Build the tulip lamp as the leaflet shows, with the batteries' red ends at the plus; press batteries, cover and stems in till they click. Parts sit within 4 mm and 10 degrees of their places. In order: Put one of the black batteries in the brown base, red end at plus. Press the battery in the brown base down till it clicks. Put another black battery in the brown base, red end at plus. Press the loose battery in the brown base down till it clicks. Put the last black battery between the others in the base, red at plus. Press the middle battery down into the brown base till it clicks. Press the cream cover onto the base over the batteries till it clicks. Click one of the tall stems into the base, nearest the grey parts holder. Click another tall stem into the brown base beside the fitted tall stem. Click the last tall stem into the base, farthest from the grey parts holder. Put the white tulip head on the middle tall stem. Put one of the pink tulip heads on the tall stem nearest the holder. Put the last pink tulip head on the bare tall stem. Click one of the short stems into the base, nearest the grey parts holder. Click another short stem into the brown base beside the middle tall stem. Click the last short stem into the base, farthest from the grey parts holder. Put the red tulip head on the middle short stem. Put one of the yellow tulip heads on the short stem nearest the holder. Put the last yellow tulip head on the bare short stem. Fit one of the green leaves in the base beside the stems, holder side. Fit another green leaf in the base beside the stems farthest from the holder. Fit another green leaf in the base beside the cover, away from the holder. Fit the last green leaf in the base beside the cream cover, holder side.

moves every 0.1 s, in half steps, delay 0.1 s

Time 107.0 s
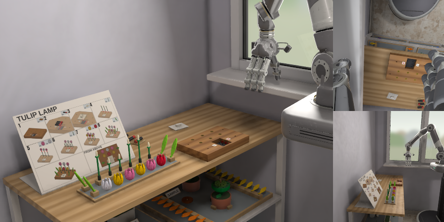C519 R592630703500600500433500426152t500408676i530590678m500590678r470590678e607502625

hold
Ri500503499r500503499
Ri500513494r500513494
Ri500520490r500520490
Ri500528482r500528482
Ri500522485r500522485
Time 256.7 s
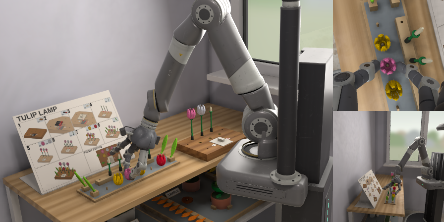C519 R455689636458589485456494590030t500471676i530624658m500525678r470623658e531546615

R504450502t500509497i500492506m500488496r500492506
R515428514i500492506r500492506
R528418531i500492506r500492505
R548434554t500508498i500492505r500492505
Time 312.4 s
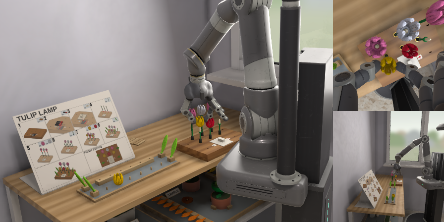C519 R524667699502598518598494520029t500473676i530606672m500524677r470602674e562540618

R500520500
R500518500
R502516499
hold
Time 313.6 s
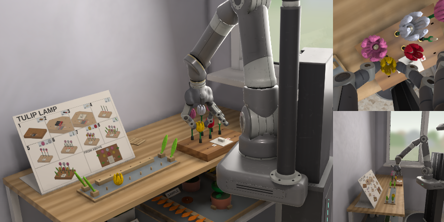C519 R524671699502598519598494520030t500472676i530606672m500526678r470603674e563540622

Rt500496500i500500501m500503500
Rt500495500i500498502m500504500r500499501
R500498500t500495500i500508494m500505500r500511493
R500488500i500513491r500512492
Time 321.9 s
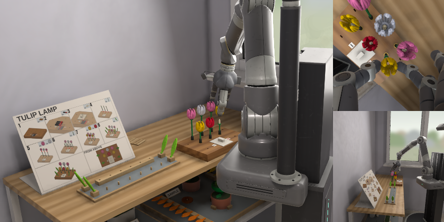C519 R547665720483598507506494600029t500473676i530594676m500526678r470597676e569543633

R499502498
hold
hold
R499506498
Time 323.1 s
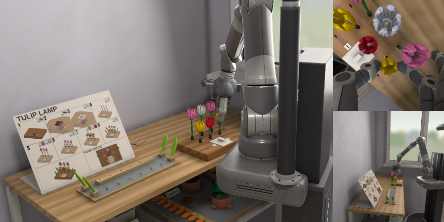C519 R547672720483598507506494600029t500473676i530594676m500526678r470597676e570544637

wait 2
Rt500506498m500491497r500499500
R500498500t500502499m500497499
Rt500499500m500501500r500501500
Rt500498500m500502500r500501500
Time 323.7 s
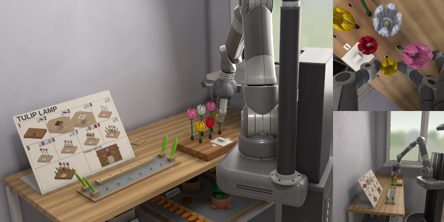C519 R547672720483598507506494600031t500473676i530594676m500527678r470596676e570544637

Rt500497500m500503500
R500498500t500496500m500504500
R500488500t500494500i500514493m500504500r500513492
R500474500i500520489r500520487
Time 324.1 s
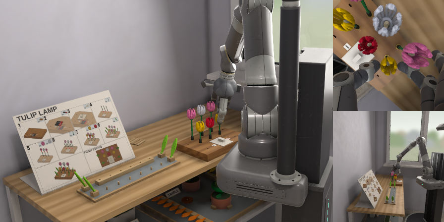C519 R547672720483598507506494600037t500469676i530594676m500530678r470597676e569544637

R500460500r500520487
R499448498i500515490r500515489
R499426498i500512491r500510493
R496408498500498500500i500510492r500506495
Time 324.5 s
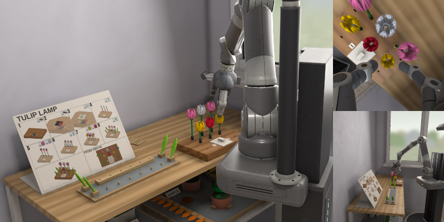C519 R547659720483598508506493600043t500465676i530618662m500532678r470621660e569542629

R488398491i500506495
R480398483500496497500r500501499
R465408469502492496500r500503497
R450420455502490496500t500504500i500501499m500496500r500503497
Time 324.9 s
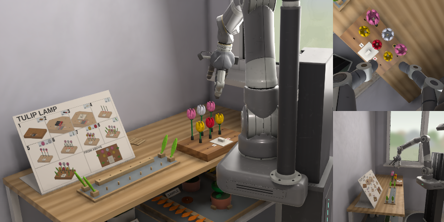C519 R542637715484598509502492600044t500465676i530624657m500532678r470622659e567539616

R436444443504490495500t500505500m500495500
R427468435504488492500m500495500
R421490429504486492500t500505500m500495500
R421506429504486492500t500501500m500498500
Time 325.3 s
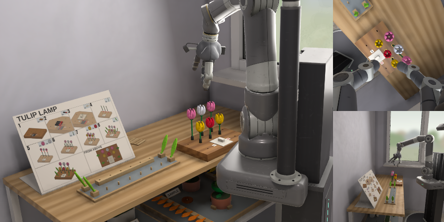C519 R526629701489599511493488599034t500470676i530625657m500527678r470621660e565538602

R421518429504486492500t500504499i500497503m500493498r500502498e492502462
R421524429504486495500t500501500i500500501m500498500r500504497
R422528431504486495500t500504499i500498502m500494498r500502498
R422528428505484494500t500501500i500501499m500500501r500504496
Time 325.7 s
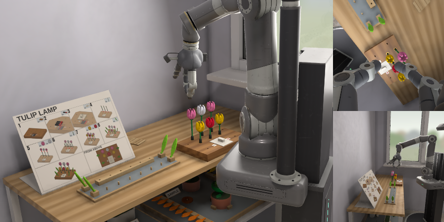C519 R509634685493599514481485597027t500473675i530624658m500523677r470622659e564539595

R422526428505486494500t500503499i500499501m500495499r500499500
R422526431505486494500t500500501i500504497m500503501r500502498
R422526431504486492500
R422526431502486493500i500502498
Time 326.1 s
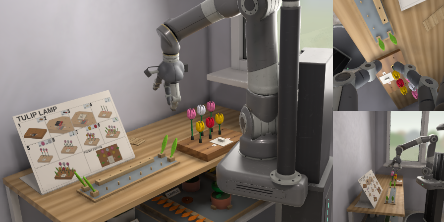C519 R492640669498598518470482594025t500474676i530624658m500522677r470624657e564539596

R421526429504486495500
R422526428505486494500i500501499
R423526430505486494500i500503497
R422528431505486494500
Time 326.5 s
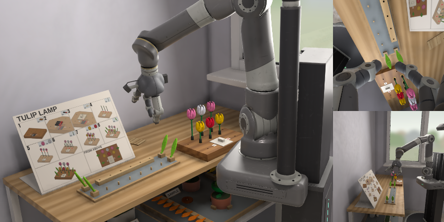C519 R474646653501598522459481589027t500473676i530622659m500524678r470624657e559539607

R422528431504486495500
R422526431504484495500e438524588
R421526429505484494500
R421528429505486494500
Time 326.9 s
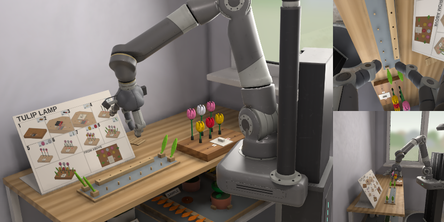C519 R457651638504597526448480583027t500473676i530623659m500524678r470624657e544544626

R422528428505486494500
R423526430505486494500
R423526430505486494500
R423528430505486494500
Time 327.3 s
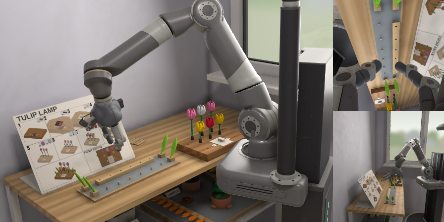C519 R440658622507595531439480576027t500473676i530623659m500524678r470624657e522554630

R422528428505486494500e406556480
R426528433505486494500e413558472
R438530446505488496500e430552469
R456532460503490498500
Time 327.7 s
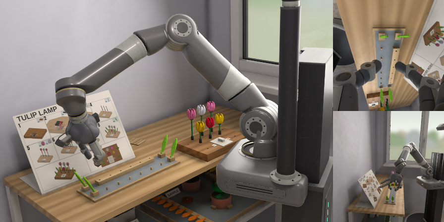C519 R424664607508593535430480569027t500473676i530623659m500524678r470624657e502567624

R479528481
R494522495
R501512502
R501504502
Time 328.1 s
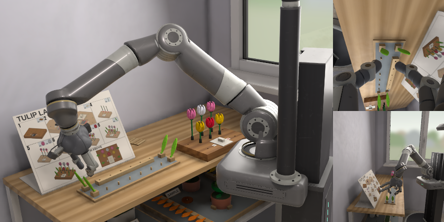C519 R421669604508593536429480567027t500473676i530623659m500524678r470624657e498571622

hold
hold
R500518500
R500538500498498501500
R500546500
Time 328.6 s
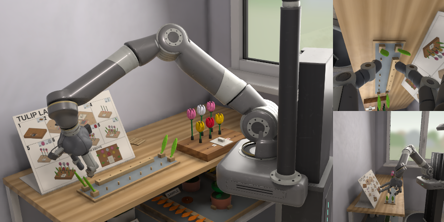C519 R421672604508593536429480567027t500473676i530623659m500524678r470624657e497572623

R503540500t500505500i500502498m500497500
R502528499m500496500
R500516500t500506500m500496500
R500506500t500506500m500496500
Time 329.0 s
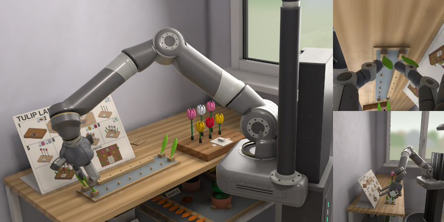C519 R421679604507593535428480567023t500476676i530622660m500522678r470624657e495574623

Rt500506500m500496500
Rt500502499m500497499r500499501
Rt500504498i500500499m500492497r500495504
Rt500506497i500496504m500487495r500493506
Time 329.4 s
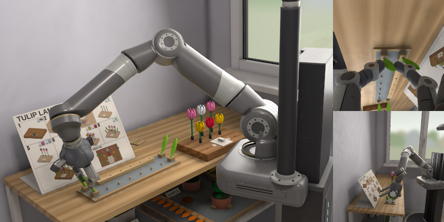C519 R421680604507593535428480567018t500480676i530621660m500521678r470624657e495575623

R500498500i500493506r500492506
R500482500t500508497i500493506m500488496r500492506
R505464506i500493505r500492506e514486505
R529462529i500494504r500492505e534470522
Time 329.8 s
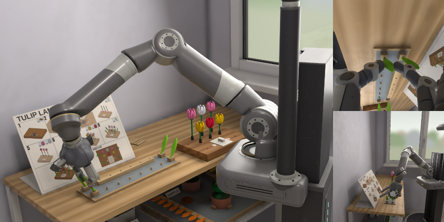C519 R421679604507593535428480567016t500480676i530615665m500519678r470616664e495574623

R553472558r500492505e553456535
R565480571r500492505e564450540
R570486575i500502498r500492505e570452538
R572488574499502498500r500492504
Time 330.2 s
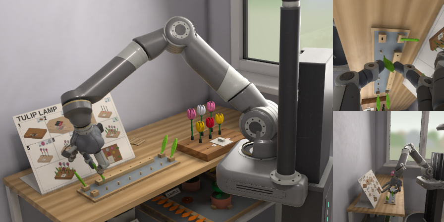C519 R433672617506593535428480567016t500480676i530604673m500519678r470605671e510562632

R571490577r500491504
R571490577498502501500
R571492577e577464513
R573492575e573468508
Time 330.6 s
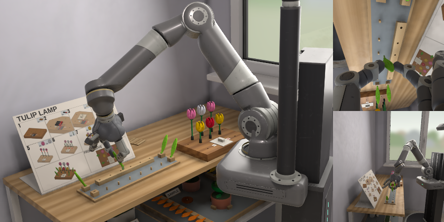C519 R448670634506594534429480568016t500480676i530602674m500519678r470596675e527553636

R570492575e570468498
R570490575e569470489
R571492577500500500500
R570494575
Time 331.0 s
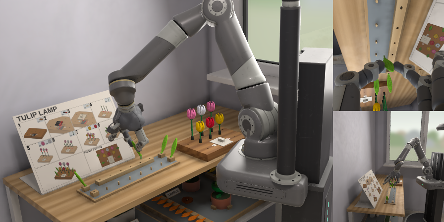C519 R462668649506594534429480568016t500480676i530602674m500519678r470596675e540548635

R572492574
R572492574500502500500
R573494575
R573496575
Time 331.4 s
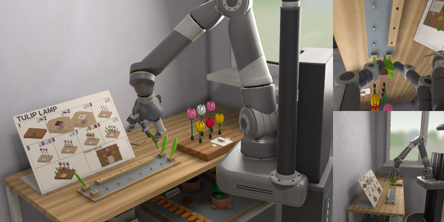C519 R480667668505594534429480568016t500480676i530602674m500519678r470596675e554542626

R575498571500500500500
R578500569
R576504566500502500500
R566510556
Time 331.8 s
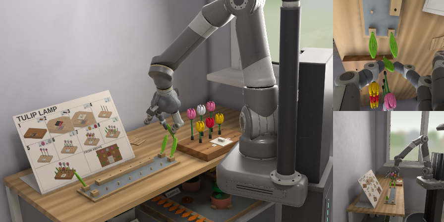C519 R495666683505594533429480568016t500480676i530602674m500519678r470596675e559540621

R555516544500500500500e516500511
R531518525
R510520507
R499512498
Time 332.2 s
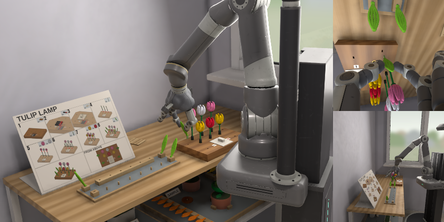C519 R507670693505594533430480568016t500480676i530602674m500519678r470596675e562540623

hold
R500500500
hold
hold
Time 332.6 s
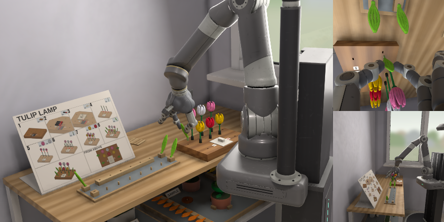C519 R507671692505594533430480568016t500480676i530602674m500519678r470596675e562541624

R500506497500504503500
R501514494501506504500
R500516497501504502500
R499512498
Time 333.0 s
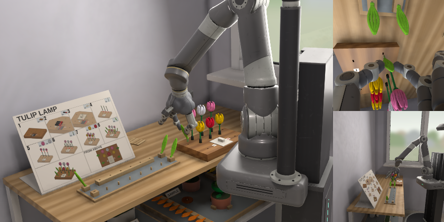C519 R507673692504594533432478570016t500480676i530602674m500519678r470596675e561541626

R500508500
R502508499
R502510499
R501512502
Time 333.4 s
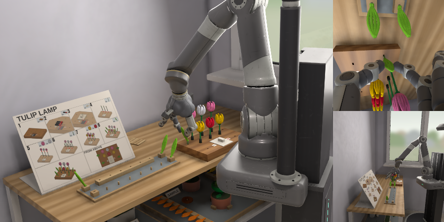C519 R507675692505594533432478570016t500480676i530602674m500519678r470596675e561541628

hold
hold
hold
R500500500
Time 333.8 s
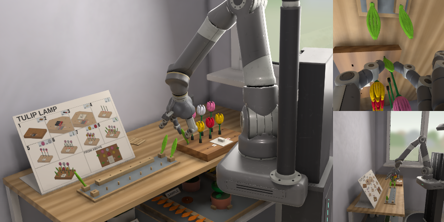C519 R507677692505594533432478570016t500480676i530602674m500519678r470596675e561542629

hold
R500504500
R500508500t500506498i500505497m500491497r500499501
R501508502t500502499i500502499m500497499
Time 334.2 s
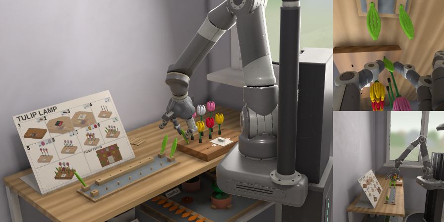C519 R507678692505594533432478570016t500480676i530602674m500519678r470595675e561542630

Rt500499500i500501500m500501500r500500499
Rt500498500m500502500r500500499
Rt500497500m500503500
Rt500496500i500499501m500503500r500501500
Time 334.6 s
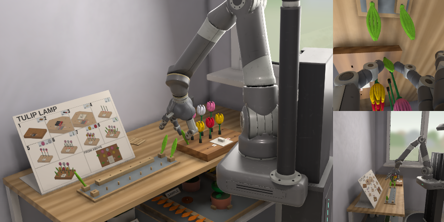C519 R507678692505594533432478570020t500478676i530602674m500521678r470595675e561542630

Rt500496500i500503498m500503500r500506498
R500490500i500512492m500501500r500516492
R500476500t500498500i500514490m500501500r500521488
R500462497i500512492r500519488
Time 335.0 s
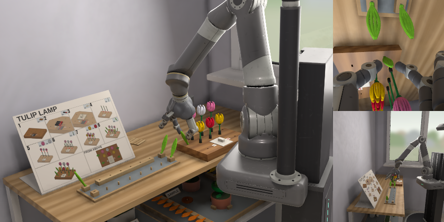C519 R507677692505594533432478570026t500474676i530607671m500524678r470605671e561542629

R498456497498502501500t500499500i500512490r500514490
R486462498488500501500i500510492r500508493
R472472496476498501500i500509492r500505496
R466486495467500502500i500506495
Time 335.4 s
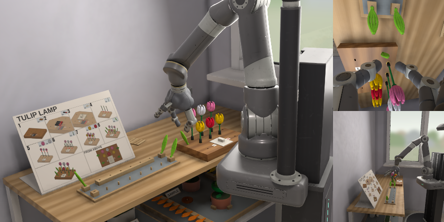C519 R504667691504597525432484572028t500473676i530622659m500524678r470623658e562541624

R461494491464500504500r500502499
R460498490464498504500i500504496
R461498491464498502500i500502498e508534591
R460498492464498502500r500501499
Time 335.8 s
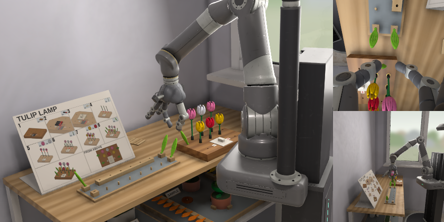C519 R495666688502600498431503573028t500473676i530623658m500524678r470623658e563546642

R461500491465500503500i500503497r500502498
R466510490468500504500i500503497
R471518494474500502500
R483522497486500501500
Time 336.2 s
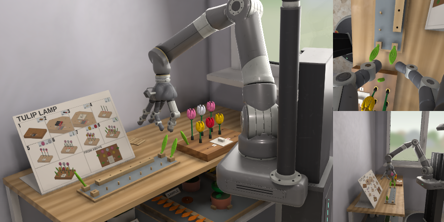C519 R487668686501597474431519570028t500473676i530623659m500524678r470623659e562555659

R496522498
R500512497500500503500
hold
hold
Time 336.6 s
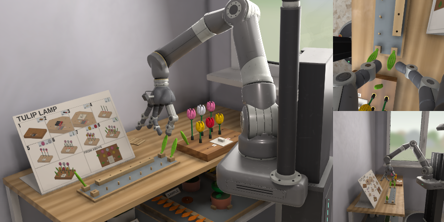C519 R487671685500596472431520569028t500473676i530622659m500524678r470623659e562557661

R500518500502502499500
R500538500500504497500
R500546500
R500540500t500505500i500502498m500496500r500502498
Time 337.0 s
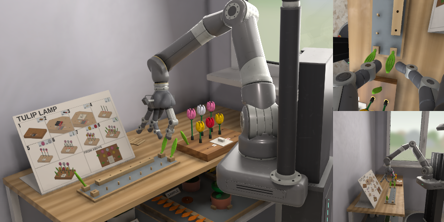C519 R487678686501596472432521570028t500473676i530622659m500524678r470623659e560560664

R500528497t500506500
R502518499m500496500e503508510
R500508500t500506500i500503497m500495500e505504506
Rt500502499m500498499
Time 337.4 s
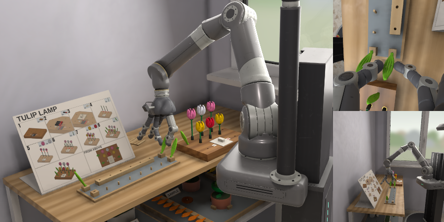C519 R487682685500596472432521570020t500478676i530621660m500521678r470622660e560562667

Rt500504498i500501499m500494498r500501499
Rt500507497i500497502m500489496r500496503
Ri500493505r500493506
R500498500t500507497i500493506m500489496r500492506
